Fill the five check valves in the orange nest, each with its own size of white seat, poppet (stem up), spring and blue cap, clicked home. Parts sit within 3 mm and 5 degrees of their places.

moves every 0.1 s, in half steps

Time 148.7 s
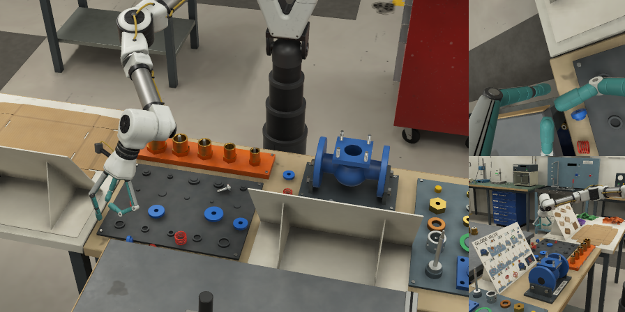C540 R405835587459589479580546539008t500500700i514508646m487508646e427754693

hold
hold
R502496501
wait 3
Rt500495502i502501505m498501506
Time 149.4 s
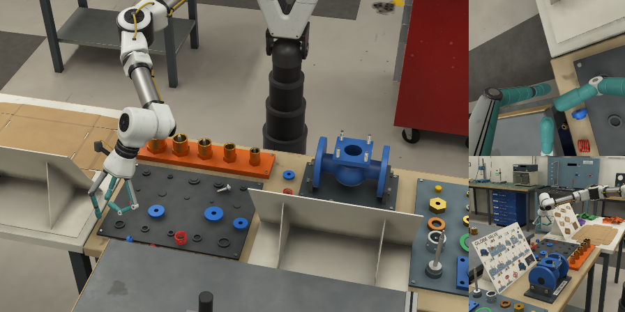C540 R405834587459589479580546539009t500499700i514508646m486508646e427754693

Rt500472507i513507528m487507528
Rt500439507i539522548m461522548
Rt500430501i554531542m446531542
Rt500439492i544526521m455526521
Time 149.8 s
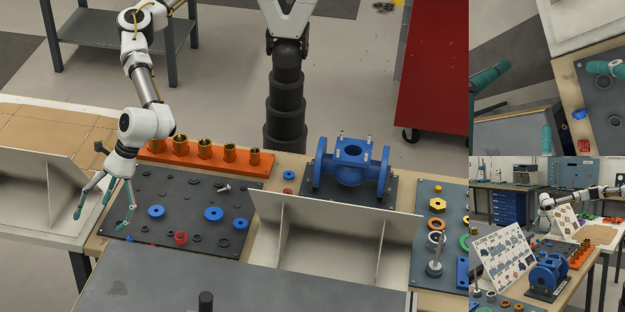C540 R405834587459589479580546539137t500426706i565538699m435538699e427754693

Rt500467492i522512504
Ri512507499m488507499
hold
hold
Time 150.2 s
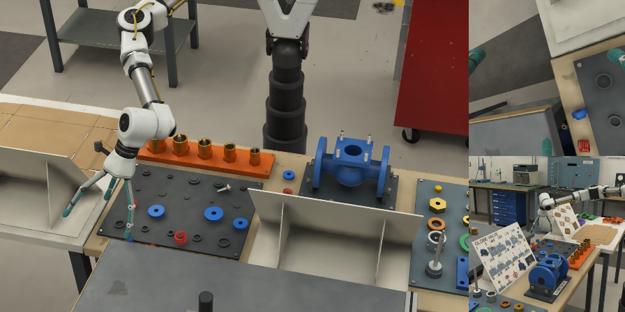C540 R405834587459589479580546539175t500404700i583548700m417548699e427754693

Rt500498498i498499500m502499500
Rt500509503i492495503m508496503
Rt500509503m508496503
Rt500509503i492495503m508495503
Rt500509502i492496502m508495502
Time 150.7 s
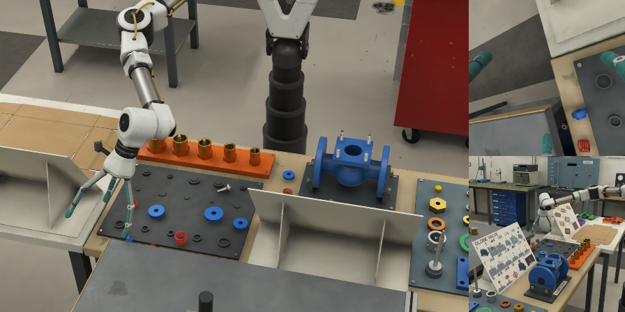C540 R405834587459589479580546539160t500413702i575543703m426543703e427754693

Rt500509502i492496502m508495502
Rt500509502i492495502m508495502
Rt500509502i492495502m508495502
Rt500509502i492495502m508495502
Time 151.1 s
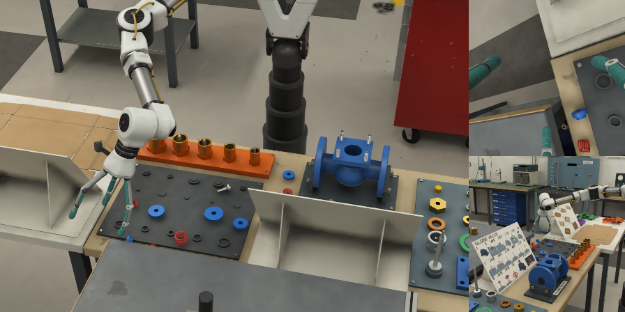C540 R405834587459589479580546539135t500425705i564537705m436537705e427754693

Rt500509501i492495501m508496501
Rt500509501i492495501m508496501
Rt500509501i492496501m508496501
Rt500509501i492496501m508495501
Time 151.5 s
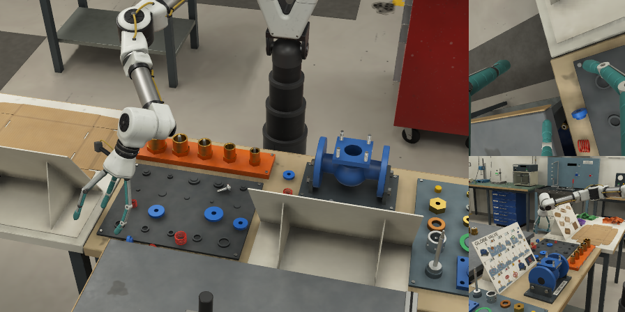C540 R405834587459589479580546539111t500437707i554531707m447531707e427754693

R503496502t500523500i486492500m514491500
R503492502t500523500i488493500m512493500
R503486502498502499500t500522499i490494499m510494499
R499478504492512497500t500522497i493496498m507496498
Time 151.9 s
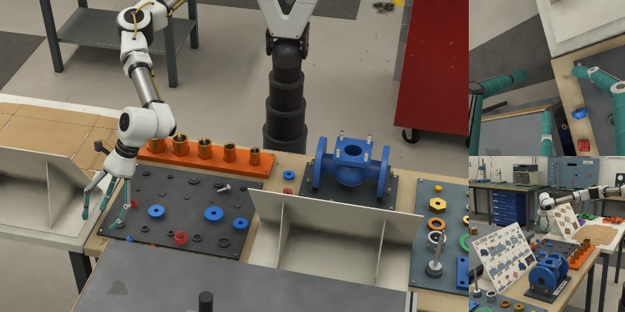C540 R405833587459589479580546538066t500468706i538522706m463521706e426753694

R495472506486524492500t500522496i494497498m506497498
R493470510481532488500t500521495i494497498m506497498
R493468510478536486500t500521493i494497497m506497497
R493470510478536486500t500520492i495496497m505497497e481492515
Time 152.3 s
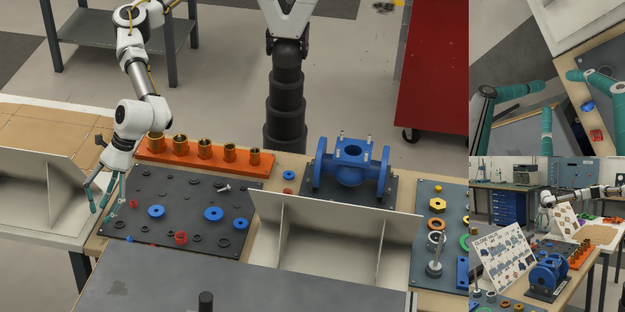C540 R404829588461589477588543520037t500495700i530518704m470517704e423753696

R490470510480536487500t500520491i495497497m505497497
R490470510481534485500t500519490i495497497m505497497
R491470511481534485500t500518489
R490470510479534484500t500518488
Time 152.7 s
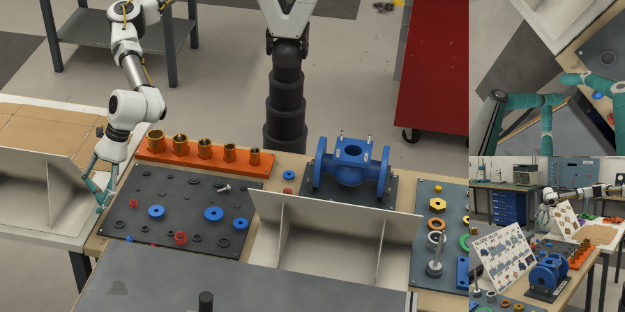C540 R402824589464590474593535493039t500525684i523513699m477513699e419751701

R490470510479536484500t500517488
R490470510481536483500t500516487
R491470511482536484500t500515486
R489472511482536484500t500511487
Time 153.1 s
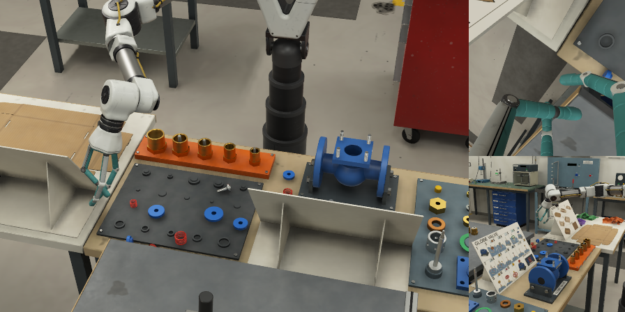C540 R400820590467590471593524471052t500545668i523513699m477513699e416751703

R489472511482536484500t500507489
R489472511483534482500t500504491
R490470510483534482500t500503494
R489472511483536482500
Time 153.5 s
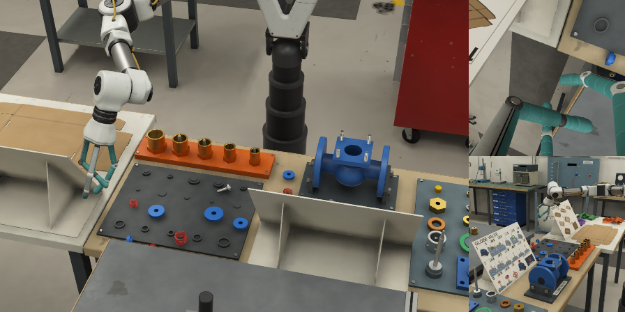C540 R398815592471590468586511450058t500553655i523513699m477513699e413751707

R489472511483536482500
R491472511483536482500e487494517
R489470511485534481500
R490470510485534481500
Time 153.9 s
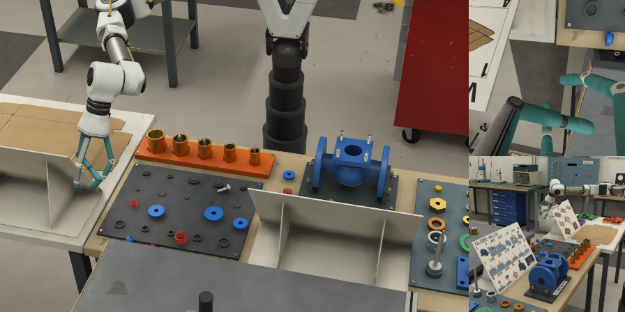C540 R395811593473590466573496432058t500554654i523513699m477513699e410750710

R490470510485536481500
R490472510485536481500
R489472511485536481500
R489470511486534479500
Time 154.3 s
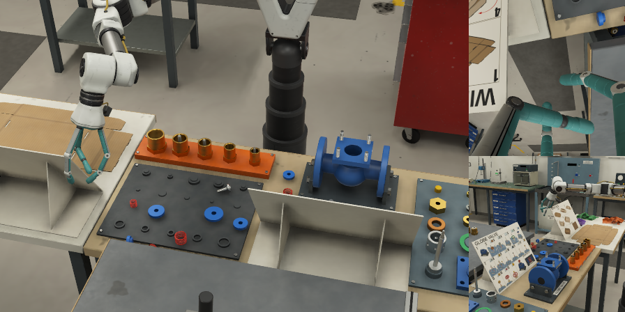C540 R393806594477590463555481419058t500554654i523513699m477513699e408750713

R489470511486534479500
R489470511486534479500
R491472511486536479500
R491472511489536479500
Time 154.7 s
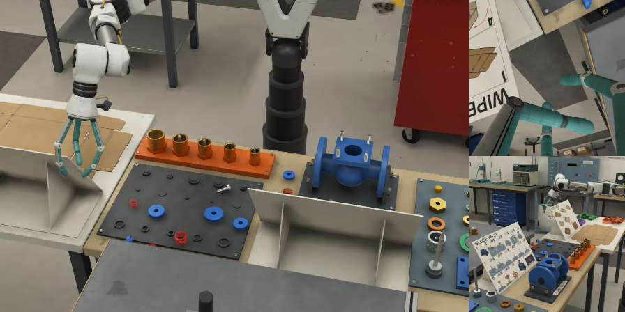C540 R391801596480589460533467412058t500554654i523513699m477513699e406750717

R490472510489536479500
R490472510489534479500
R489472511487534477500
R489472511487534477500e490490513
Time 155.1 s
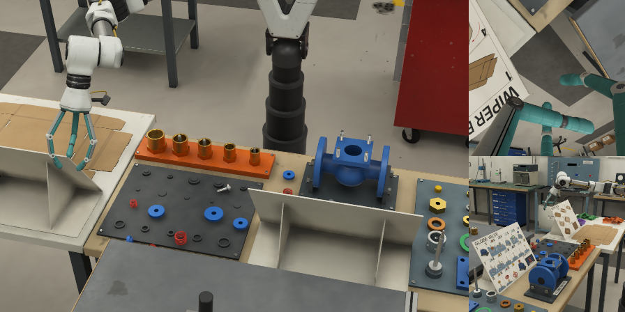C540 R389797597483589457509458410058t500554654i523513699m477513699e405749719

R489472511488536476500e492492514
R493474510490536477500
R497480508491532478500
R498488506494522485500
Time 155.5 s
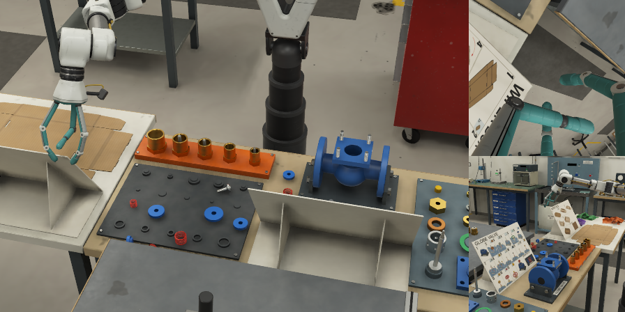C540 R387793598487588455483453413058t500554654i523513699m477513699e404748721

hold
hold
hold
B500501500
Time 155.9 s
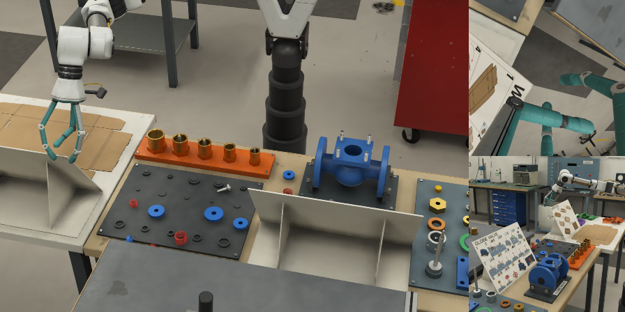C540 R387792599488588454477453415058t500554654i523513699m477513699e403748722

B501508500
B502520500
B503535500
B503547500
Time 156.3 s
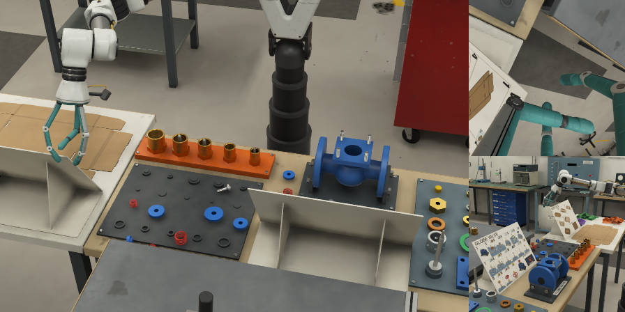C540 R392793597488588454477453415058t500554654i523513699m477513699e410748719

B504556500
B505561500
B505562500
B505559500
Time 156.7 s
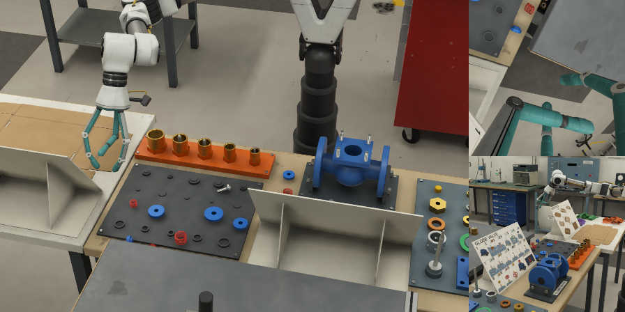C540 R419792588487588454478453415058t500554654i523513699m477513699e435748711

B504552500
B504543500
B503531501
B501518501
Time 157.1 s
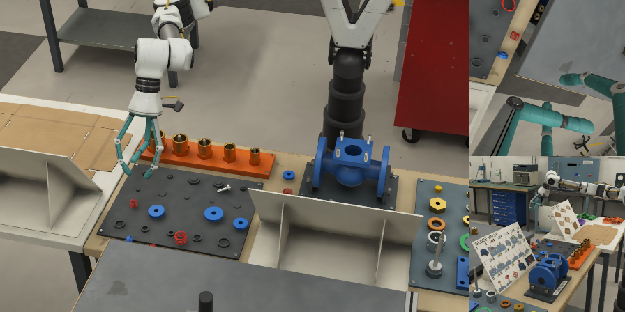C540 R438792582487588454478453415058t500554654i523513699m477513699e453749706

hold
hold
hold
hold
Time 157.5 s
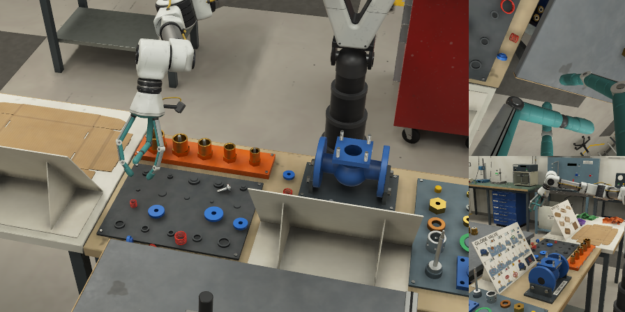C540 R437793582488588454477453415058t500554654i523513699m477513699e454749705

hold
hold
hold
hold
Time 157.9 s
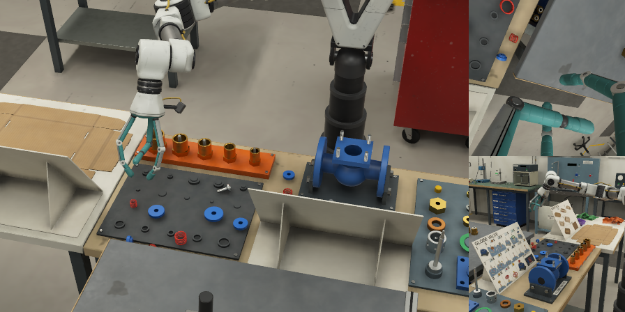C540 R438792582488588454477453415058t500554654i523513699m477513699e454748705

hold
hold
R503514502
R503532502
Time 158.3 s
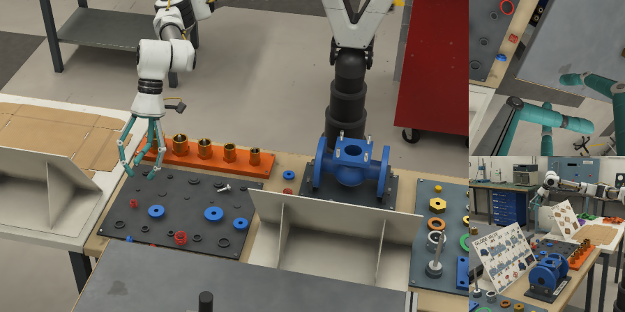C540 R438793582488588454477453415058t500554654i523513699m477513699e454749705

R502560504500502500500
R500580503
R500600503500504500500
R500610503
